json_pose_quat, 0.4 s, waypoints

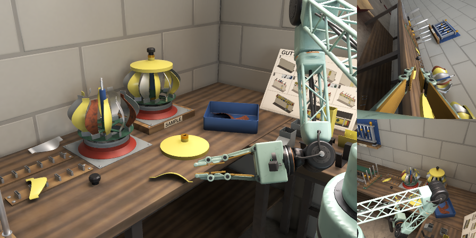R 536 -88 827, 76 63 -15, 41 -29 86, 18. Base. Camera -42 624 1371, 64 -67 -38, -73 -69 -1
{"arm": {"position": [0.536, -0.088, 0.827], "rotation": [0.119, 0.483, 0.585, 0.640], "gripper": 0.018}, "base": [0.000, 0.000, 0.000]}

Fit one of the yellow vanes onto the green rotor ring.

{"arm": {"position": [0.533, -0.079, 0.791], "rotation": [0.131, 0.473, 0.536, 0.687]}}
